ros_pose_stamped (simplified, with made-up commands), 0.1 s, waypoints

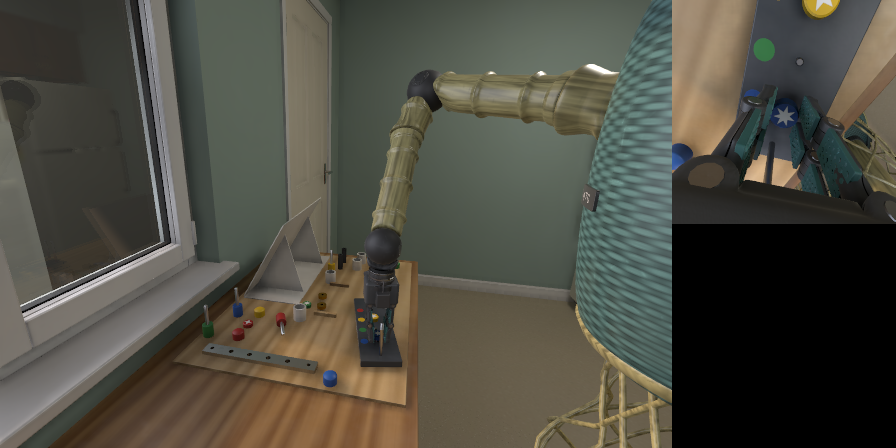R 530 -179 61, 0 0 -100, -91 -42 0, 26. Base. Camera 332 539 563, 39 -88 -28, -91 -41 1
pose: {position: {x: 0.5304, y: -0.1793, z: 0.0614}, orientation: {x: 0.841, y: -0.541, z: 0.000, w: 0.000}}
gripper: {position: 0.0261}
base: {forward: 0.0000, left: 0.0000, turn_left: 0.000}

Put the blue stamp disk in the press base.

pose: {position: {x: 0.5308, y: -0.1791, z: 0.0548}, orientation: {x: 0.840, y: -0.543, z: -0.002, w: -0.002}}
gripper: {position: 0.0000}
base: {forward: 0.0000, left: 0.0000, turn_left: -0.001}
